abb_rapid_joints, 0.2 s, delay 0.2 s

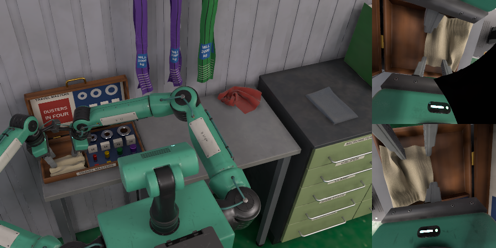R joints 106 1 -110 76 -74 58 -17, 641 152 28, 18 26 -95, 98 -5 17, 0. L joints 90 49 -83 93 103 -87 -48, 621 237 44, -4 -27 -96, -100 6 3, 40. Torso joints 462. Base. Camera -528 221 1282, 65 -30 -70, -40 -92 3
T_ROB_R: MoveAbsJ [106.5,0.6,-109.6,75.6,-74.1,58.3,-17.0], vmax, fine, tool0;
T_ROB_R: g_MoveTo 0.0;
T_ROB_L: MoveAbsJ [89.7,48.5,-83.0,93.1,103.1,-87.2,-48.4], vmax, fine, tool0;
T_ROB_L: g_MoveTo 39.7;
Set_torso [461.9];
Set_base [0.0,0.0,0.0];

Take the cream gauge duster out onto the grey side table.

T_ROB_R: MoveAbsJ [106.2,0.5,-109.7,75.6,-74.1,58.3,-17.0], vmax, fine, tool0;
T_ROB_R: g_MoveTo 2.0;
T_ROB_L: MoveAbsJ [88.6,48.1,-83.4,92.4,103.2,-87.5,-48.6], vmax, fine, tool0;
T_ROB_L: g_MoveTo 36.7;
Set_base [-0.1,-0.1,0.0];
